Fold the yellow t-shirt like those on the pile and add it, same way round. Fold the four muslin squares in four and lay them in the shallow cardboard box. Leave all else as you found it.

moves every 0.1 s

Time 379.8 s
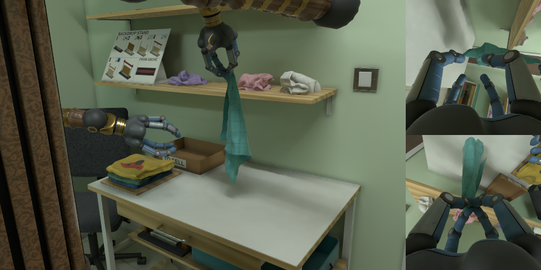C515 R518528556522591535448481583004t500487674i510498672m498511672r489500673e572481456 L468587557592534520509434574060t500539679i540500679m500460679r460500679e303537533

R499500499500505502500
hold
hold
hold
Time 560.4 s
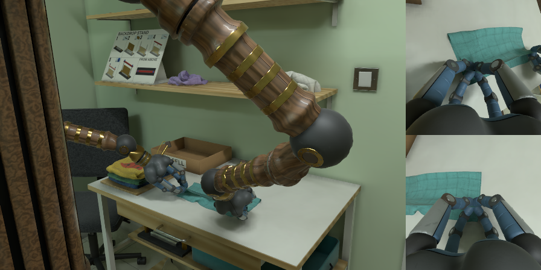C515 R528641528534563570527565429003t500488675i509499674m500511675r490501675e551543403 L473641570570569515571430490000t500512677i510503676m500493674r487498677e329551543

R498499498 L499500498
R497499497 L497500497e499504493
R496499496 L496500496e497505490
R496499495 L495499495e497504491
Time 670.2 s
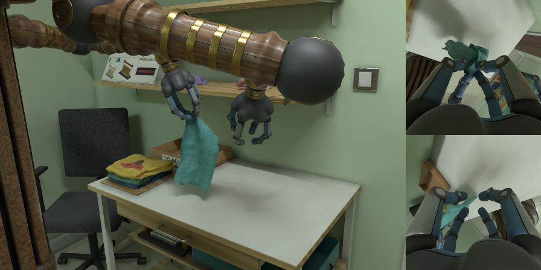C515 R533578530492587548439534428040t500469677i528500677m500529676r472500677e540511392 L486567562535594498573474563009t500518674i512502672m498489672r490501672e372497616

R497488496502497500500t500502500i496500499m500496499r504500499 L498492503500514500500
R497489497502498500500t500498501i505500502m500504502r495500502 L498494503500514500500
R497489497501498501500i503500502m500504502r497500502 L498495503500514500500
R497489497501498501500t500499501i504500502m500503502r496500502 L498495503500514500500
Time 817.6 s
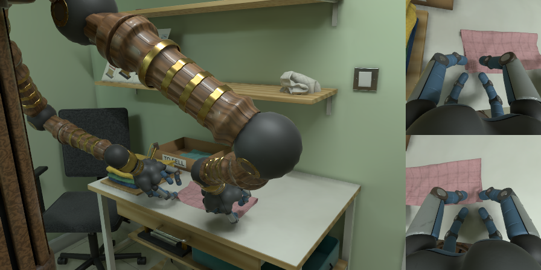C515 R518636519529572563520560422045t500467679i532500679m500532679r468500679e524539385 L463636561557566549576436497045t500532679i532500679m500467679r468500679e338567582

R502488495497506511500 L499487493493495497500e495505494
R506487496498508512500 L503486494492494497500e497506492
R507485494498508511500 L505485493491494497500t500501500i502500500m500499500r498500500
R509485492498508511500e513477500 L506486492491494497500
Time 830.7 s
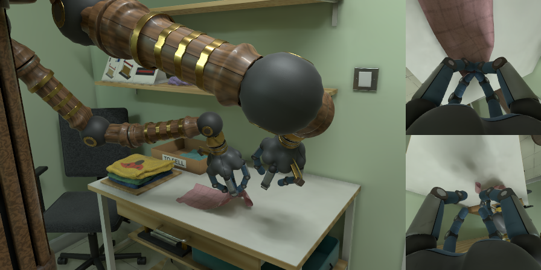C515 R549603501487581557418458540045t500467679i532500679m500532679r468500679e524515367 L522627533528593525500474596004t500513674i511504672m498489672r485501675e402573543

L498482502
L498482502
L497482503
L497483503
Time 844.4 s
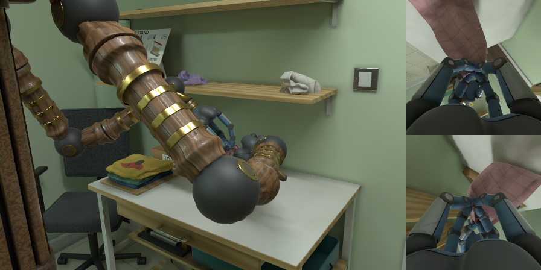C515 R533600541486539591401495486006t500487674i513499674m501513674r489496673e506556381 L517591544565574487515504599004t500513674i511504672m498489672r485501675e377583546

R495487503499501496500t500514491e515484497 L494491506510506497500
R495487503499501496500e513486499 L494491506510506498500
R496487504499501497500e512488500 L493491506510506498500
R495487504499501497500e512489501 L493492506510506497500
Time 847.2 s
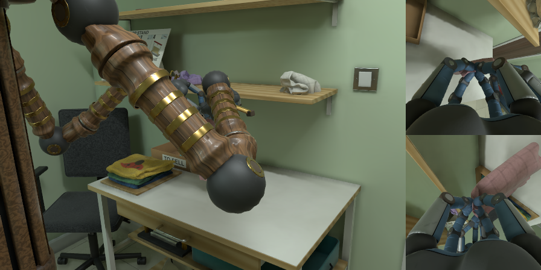C515 R514564560511549586406532493006t500487674i513500674m501513674r489497673e512562400 L495566571573563527558422525004t500513674i511504673m498489673r486500675e359584555

R488488509499500496500e504505519 L487492513511504502500e486487529
R488488510499500497500 L487492513511504502500e485485531
R488488510499501497500 L487492514511504502500e483482534
R488487509500501496500 L487492514511504502500e482479536
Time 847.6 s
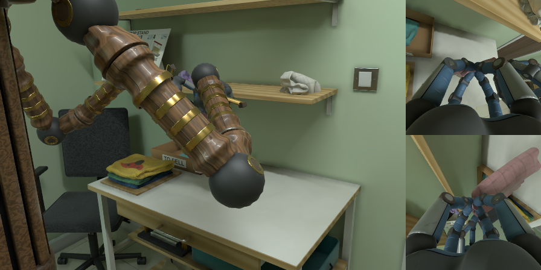C515 R509560565514550585407537493006t500487674i513500674m501513675r489497673e513564409 L490563577573560533561421507004t500513674i511504673m498489673r486501675e352577568

R487487510500501496500 L486492514511504501500e481476536
R487488510499501496500 L486492514511503501500e480473537
R487488510499501496500 L486493515511503502500e480470537
R487488510499500496500i477500484 L485493515511504502500e479467536
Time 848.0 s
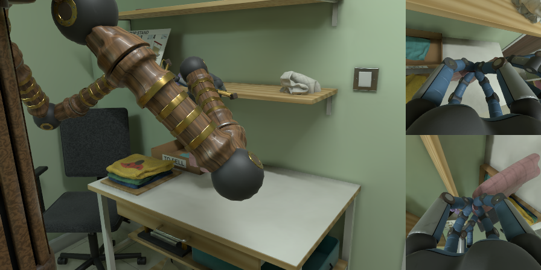C515 R503555570518550585410542494006t500488674i513500674m501514675r489498673e514566419 L485559583574555538562422490004t500513674i511504673m498489673r486501675e344566583

R488488510500500496500 L485493515511504502500e479465535
R488488509500501497500 L486494515510504502500e482464532
R490489507500501497500m499474482 L488495513509503502500e484464529
R493492505r522502485 L490496510506502502500m502521485e489470523
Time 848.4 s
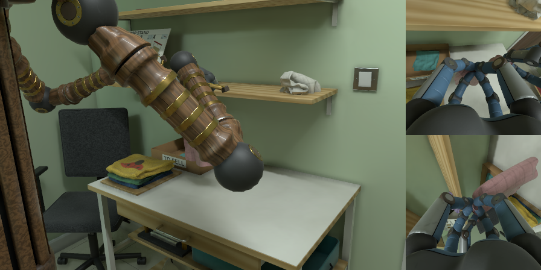C515 R498551574521550584412546494006t500488674i513500674m501514676r489498673e516565429 L480556588576550542563426475004t500513674i511504673m498490673r486501675e335552596

R496493502500500499500 L493497507504501501500e492478516
L496499504
R501497498500500499500 L497500503501500501500
Ri476499484
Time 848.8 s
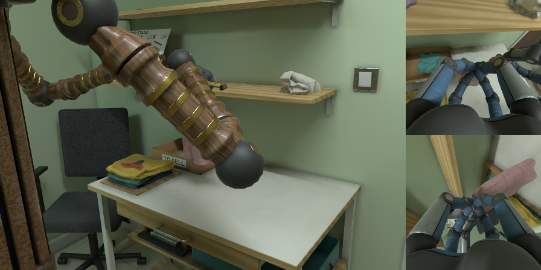C515 R497550575521550584412547494007t500488673i513501674m501515676r489499673e517565432 L479555589576549542562427472004t500513674i511504673m498490673r486502675e333546600

hold
hold
hold
hold
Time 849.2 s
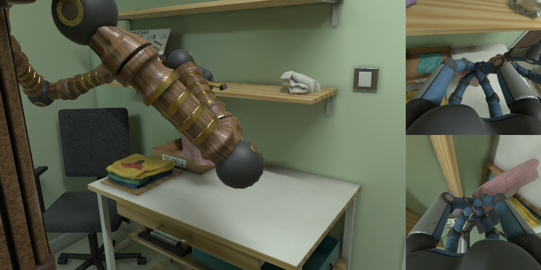C515 R497550576521550584412548494007t500488674i513501674m501515676r489499673e517565432 L479555589576549542563427472004t500513674i511504673m498490673r486502675e333546600

hold
hold
hold
hold
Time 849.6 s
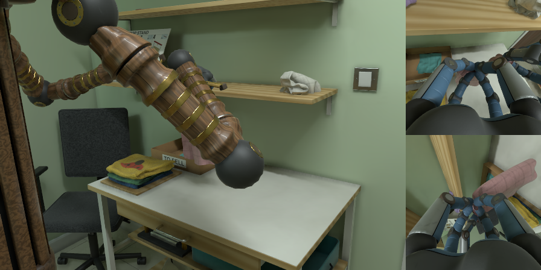C515 R497550575521550584412548494007t500488674i513501674m501515676r489499673e517565432 L479555589576549542563427472004t500513674i511504673m498490673r486502675e333546600

hold
hold
hold
hold
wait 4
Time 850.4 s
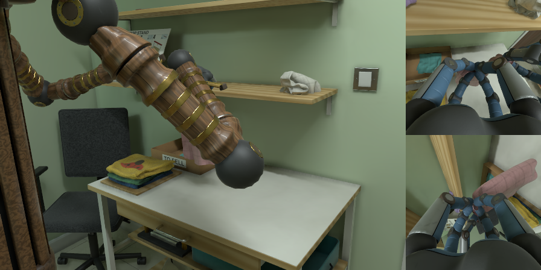C515 R497550575521550584412548494007t500488674i513501674m501515676r489499673e517565432 L479555589576549542563427472004t500513674i511504673m498490673r486502675e333546600

R498497500 L495501504e497493504
R494497503 L491501507e492485509
R489497507 L486500512e486476513
R486496510 L484500515e482469515
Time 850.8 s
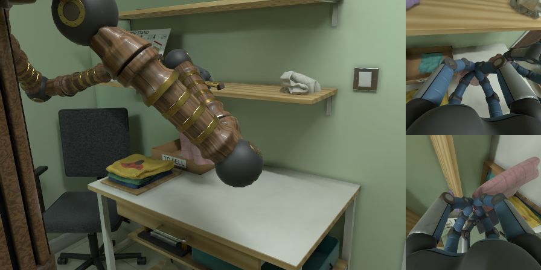C515 R494550578521550584412547494007t500488674i513501674m501514676r489498673e516566436 L476555591576549542563427473004t500513674i511504673m498490673r486502675e329540603

R485496512500501500500 L483500515500499501500e481467515
R486497512 L482500516e480476509
R486497511 L483500516e479486503
R486496511 L483500515500499501500
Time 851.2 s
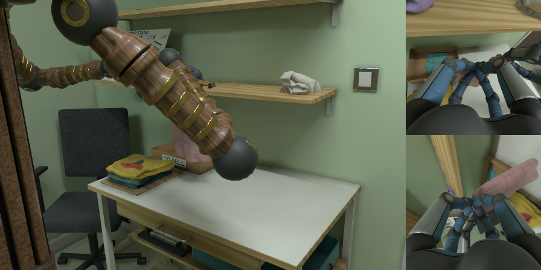C515 R487549584522550584412547494007t500488674i513501674m501514676r489498673e515566446 L469555598576550542563427473004t500513674i511504673m498490673r486502675e320530607

R486497512 L483501515
R486498512 L483501516
R486498512 L483501516
R485498512 L483501516
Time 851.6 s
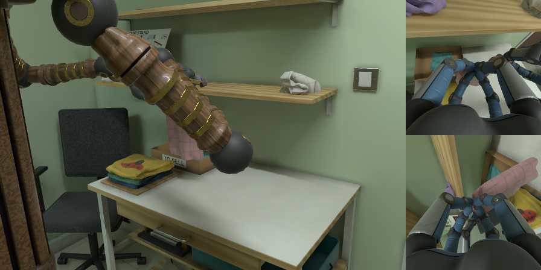C515 R480549590522550584412547495007t500488674i513501674m501514676r489498673e514566455 L462555604576550543563427473004t500513674i511504673m498490673r486502675e310526606

R485498512501500500500 L482501516501499500500
R485497513 L482500517e477482499
R485498513 L482500517e480472503
R486498513 L482501517e481475501
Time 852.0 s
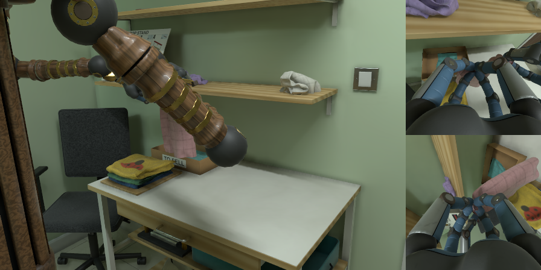C515 R473549597522550584412547495007t500488674i513501674m501514676r489498673e511565465 L455554611576549543563427472004t500513674i511504673m498490673r486502675e300519605

R486498513 L483502517e481484497
R486498514 L483501518e481488495
R487498513 L484501517
R488498512501500500500 L484501516
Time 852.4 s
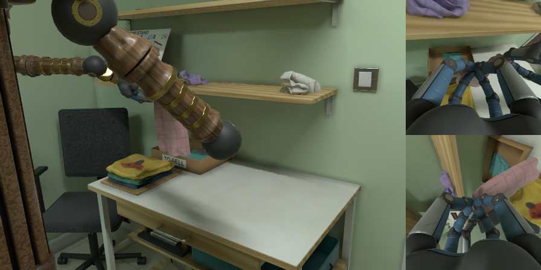C515 R466549604522550584412547495007t500488674i513501674m501514676r489498673e509563474 L448555618576549543563427472004t500513674i511504673m498490673r486502675e292513602

R489498512 L485501516
R490499512 L487501516501499500500
R492499511501500500500 L488502516
R493499511 L489502515
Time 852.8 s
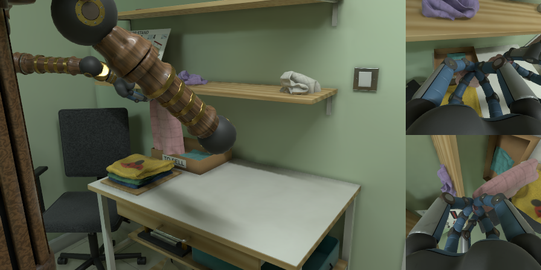C515 R460550611522549584412547495007t500488674i513501674m501514676r489498673e506562481 L442555624576548544562427472004t500513674i511504673m498490673r486502675e286509600

R494501512502499499500 L490504516501499500500e493490498
R496505513 L492508517502499499500e496489500
R497509514502500499500 L494512518e497498499
R499512515502500498500 L495516519502499500500e497508497
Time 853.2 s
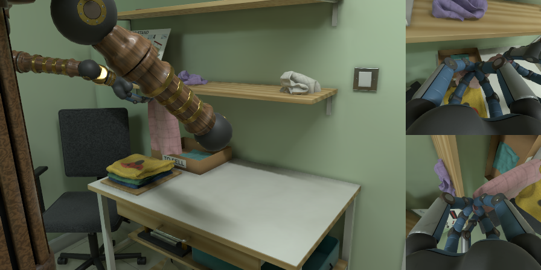C515 R457553618523547585413549496007t500488674i513501674m501514676r489498673e503561485 L439558631577546544561427471004t500513674i511504673m498490673r486502675e283506599

R501515514502500498500 L497517518502499499500
R504515512503500499500 L500517516
R507515509503500499500 L503517514502499499500
R509514508503500498500 L505517512503499498500
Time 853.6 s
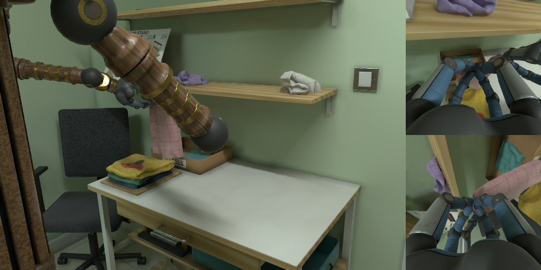C515 R458560625524544587414551498006t500488674i513501674m501514676r489498673e501563485 L440565638577544546560426469004t500513674i511504673m498490673r486502675e283513597

R510514507503500498500 L506517511503499498500
R511515507503500498500 L505517511504499498500
R511515507504499497500 L506517511504499498500
R511515507504499497500 L506518511503499498500
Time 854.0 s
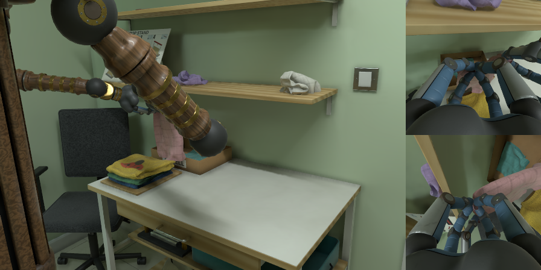C515 R461567629525539589416554500006t500488673i513501674m501514676r489498673e500565483 L443572643579539548557426465004t500513674i511504673m498490673r486502675e286524594

R511515508503500498500 L506518511503499498500e510517498
R511515508503500498500 L506517511503499498500e511516498
R511515508503500498500 L506517511503500499500e511520496
R511514507 L506517512502499499500e511521495
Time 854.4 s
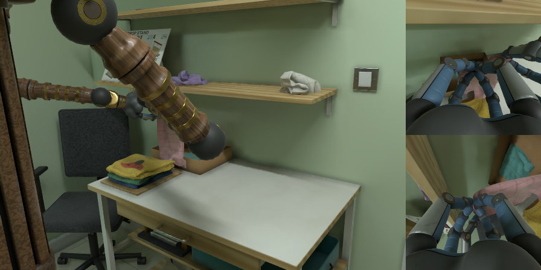C515 R465574634526534590418557502006t500488673i513501674m501514676r489498673e499567482 L446580647580534549555426462004t500513674i511504673m498490673r486502675e290532593

R512514508502500499500 L506516512502499499500
R512514508502500498500 L507516511502499499500
R512514508502500498500 L507516512502499499500
R512513509502500499500 L507515512502499499500
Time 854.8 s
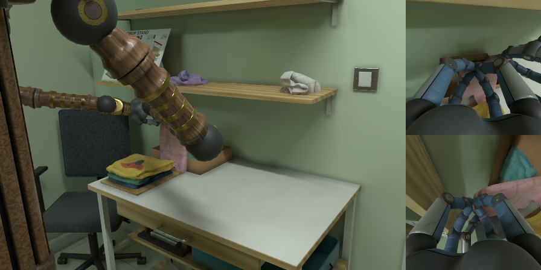C515 R469581639527531591419559504006t500488673i513501674m501514676r489499673e497567482 L450586652581531550553426460004t500513674i511504673m498490673r486502675e295540591

R513512509502500499500 L507514512502499499500
R513512509502500499500 L507514513502499499500
R513511510 L507514513
R513511510 L508513514
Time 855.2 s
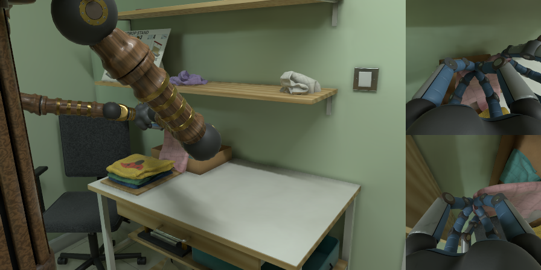C515 R473587645527529592420560505006t500488673i513501674m501514676r489499673e496567484 L454592657581529551552426458004t500513674i511504673m498490673r486502675e301547589

R514511510 L508512514501499500500
R515510511501501500500 L508512514
R515509511 L508510514
R515507512501500499500 L508509515
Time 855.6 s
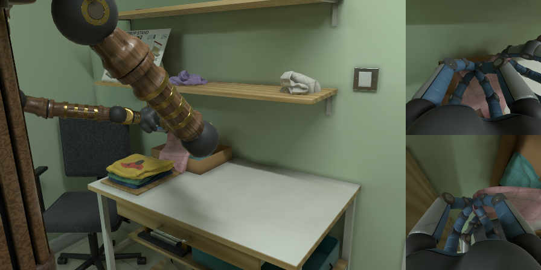C515 R478592651528528592420560506006t500488673i513501674m501514676r489499673e494566488 L458597663581528551552426458004t500513674i511504673m498490673r486502675e308550590

R515506512 L509508515
R516506512 L510507515
R516504512499500501500 L510506516
R516503513 L510505517
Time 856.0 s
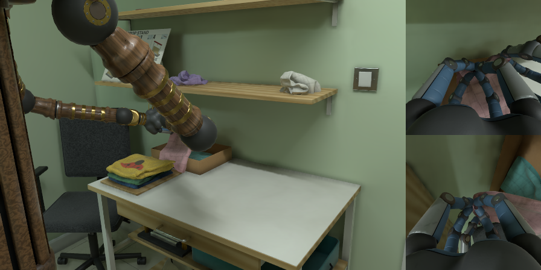C515 R483596658527528592420560505006t500488673i513501674m501514676r489499673e494563493 L464601670581528551552426458004t500513674i511504673m498490673r486502675e315551592

R516502513 L510505517
R517502513 L510504517
R517501513 L510503517499499501500
R517501513499501501500 L510503517
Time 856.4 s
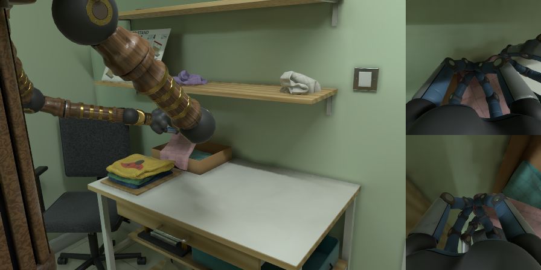C515 R488598665527529592420560505006t500488673i513501674m501514676r489499673e492559499 L469603677581529551552426458004t500513674i511504673m498490673r486502675e323550595

R517500513 L510501517
R517499513499500501500 L510501517499499501500
R516499511 L509501516
R515498510 L508500514
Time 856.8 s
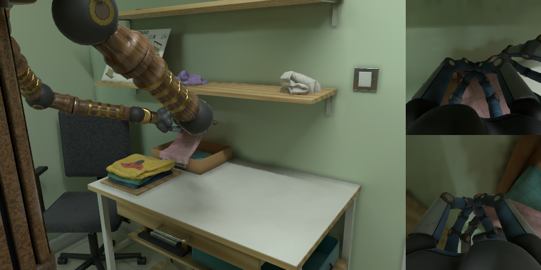C515 R493599672527530592419559504006t500488673i513501674m501514676r489499673e491554506 L474604684581530550553425459004t500513674i511504673m498490673r486502675e332548598

R512499506 L504500510
R509498503 L502500507
R507497500 L500499504
R505497498
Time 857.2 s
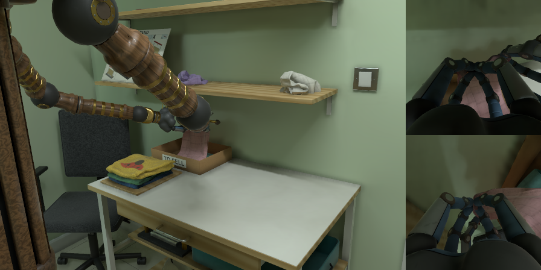C515 R496599675527530592419559504006t500488673i513501674m501514676r489499673e489551509 L477604687581530550553426459004t500513674i511504673m498490673r486502675e336547599

hold
hold
hold
hold
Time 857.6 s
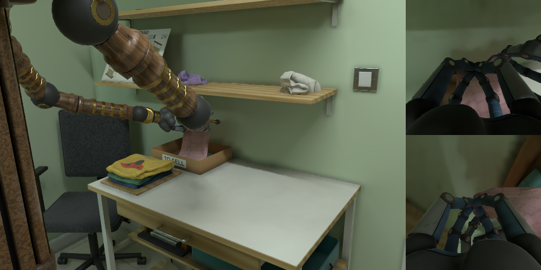C515 R496599675527530592419559504006t500488673i513501674m501514676r489499673e489551509 L477604687581530550553426459004t500513674i511504673m498490673r486502675e336547599

hold
hold
hold
hold
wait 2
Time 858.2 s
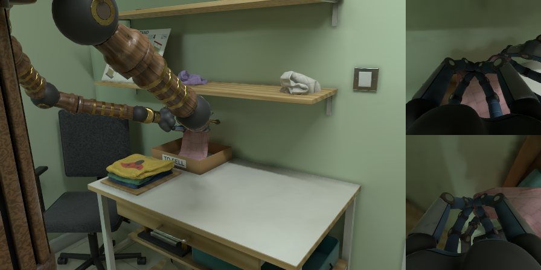C515 R496599675527530592419559504006t500488673i513501674m501514676r489499673e489551510 L477604687581530550553426459004t500513674i511504673m498490673r486502675e336547599

R502497493 L495499497
R499495489 L492497493
R495494484e508504491 L489495488
R492493481501501499500e508506488 L487494485501500499500
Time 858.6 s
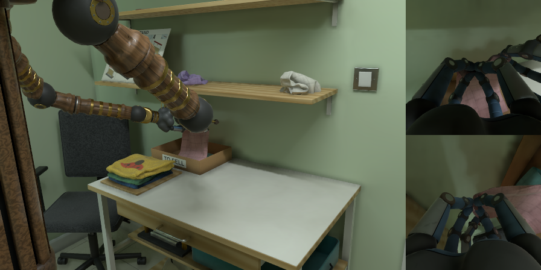C515 R494598672527530591419559504006t500488673i513501674m501514676r489499673e492553506 L474603684581530551553426459004t500513674i511504673m498490673r486502675e331547599

R492492480e506509486 L486494483e484511490
R491493481501500499500e504510486 L486494483501500499500e484509490
R491493481e503509486 L486495484
R491493481501500499500e502509487 L486496484501500499500
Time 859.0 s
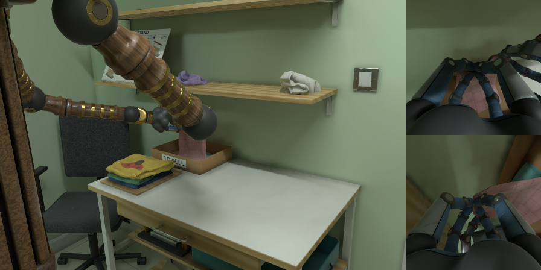C515 R489595664527529592420560505006t500488673i513501674m501514676r489499673e494558499 L469600676582528550552425458004t500513674i511504673m498490673r486502675e323550595

R490494481e502509487 L486495484
R490494481502501500500e501509488 L485495484
R490493482e501509488 L485495485501499500500
R490493482501500499500 L486494485
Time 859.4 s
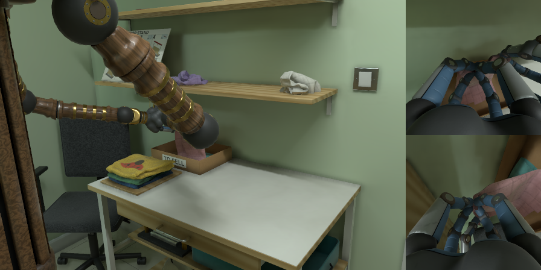C515 R483593657528527592421560506006t500488673i513501674m501514676r489499673e495562493 L464598669582527551551426457004t500513674i511504673m498490673r486502675e314552591

R491491482 L487493485500500500500
R491490483500500500500 L487491486
R491488484 L487490487
R492487484 L488488488
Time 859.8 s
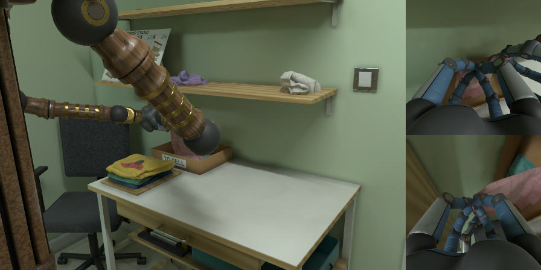C515 R478589650528527592421561506006t500488673i513501674m501514676r489499673e496565488 L459595663582527551551425457004t500513674i511504673m498490673r486502675e307551589

R492486484499500501500 L489487487499500501500
R493485484 L489486488
R492484485 L489486488
R492484485 L489486488
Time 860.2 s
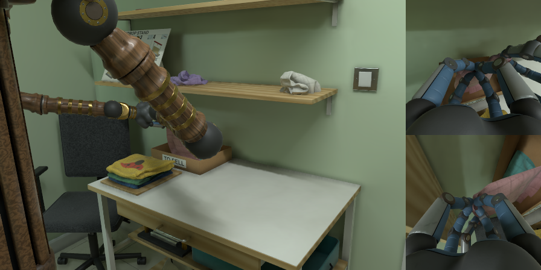C515 R473583644527528592421560505006t500488673i513501674m501514676r489498673e497567484 L454589657582528551551425458004t500513674i511504673m498490673r486502675e300546589

R493483485499501501500 L489485489498499501500
R493483486498500502500 L489485489498499502500e490481508
R493482486498500502500 L490484490498500502500e490479508
R494482486498500502500 L490484490497500502500e491477509
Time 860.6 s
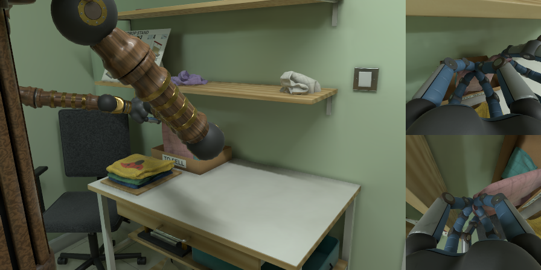C515 R469577639527531591419559504006t500488673i513501674m501514676r489498673e498566482 L450582652581530550553425460004t500513674i511504673m498490673r486502675e294539591

R494482487498500502500 L490483490497500502500
R494481487498500502500 L491483491498499502500
R494480487497500502500 L491483491498499503500
R494480488497500502500 L491482491498500503500
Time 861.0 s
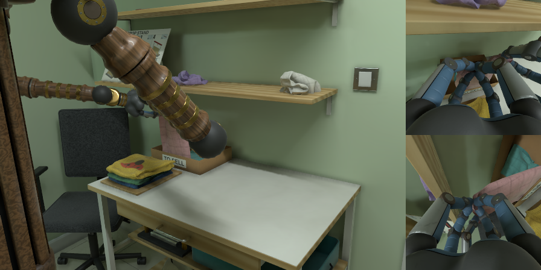C515 R465569634526535590418557502006t500488673i513501674m501514676r489499673e500565483 L447575647580534549555425462004t500513674i511504673m498490673r486502675e290528595

R494479489498500502500 L492481492497500502500
R495478489498500502500 L492480492497499502500
R495477489497500502500 L492479493497499503500e497470510
R495476489497500502500 L493478493497500503500
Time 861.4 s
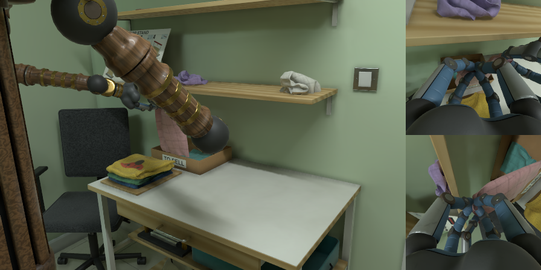C515 R462561630525539589416554500006t500488673i513501674m501514676r489498673e502562485 L444566643579539547557425466004t500513674i511504673m498490673r486502675e287516598

R496477489497500503500 L493479494497500503500
R496479490497500503500 L494481493497499503500
R496482489497500502500 L494485492497499503500
R497484487497500502500 L494487490
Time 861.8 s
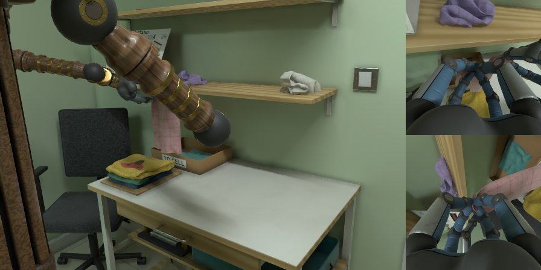C515 R460553626524544587414551497006t500488673i513501674m501514676r489498673e503559488 L441558639578544545560426469004t500513674i511504673m498490673r486502675e286502602

R499486483498500502500 L496488486498500502500
R502488478499500501500 L500490482498499502500
R507489475498500501500 L504491479498499502500
R509490475498500502500 L507493478e511495507
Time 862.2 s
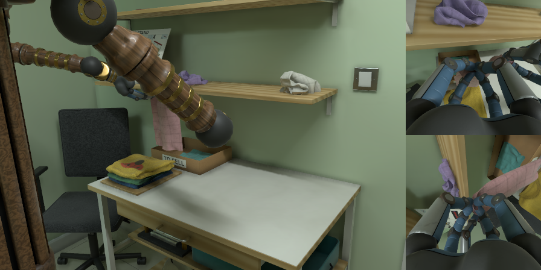C515 R460548618523547585413549496006t500488673i513501674m501514676r489498673e505559486 L441554632577547544561426471004t500513674i511504673m498490673r486502675e286496603

R511493477 L509496480499500502500e512500507
R512496479499500501500 L509498482499499502500
R512497480 L509499483499499501500
R512498480e509501483 L510500484
